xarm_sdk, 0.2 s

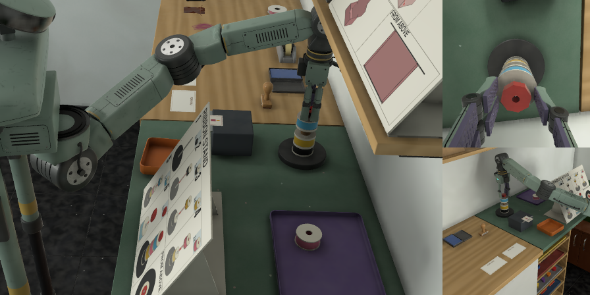R 843 121 154, 0 0 -100, 32 95 0, 45. Base. Camera 339 -1027 910, 19 79 -59, 98 -19 5
arm.set_servo_cartesian([842.7, 121.2, 154.3, -179.9, -0.1, 161.6])
arm.set_gripper_position(320)
base.move(0.0, 0.0, 0.0)

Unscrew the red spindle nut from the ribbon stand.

arm.set_servo_cartesian([842.7, 121.2, 154.1, -179.9, -0.1, 133.1])
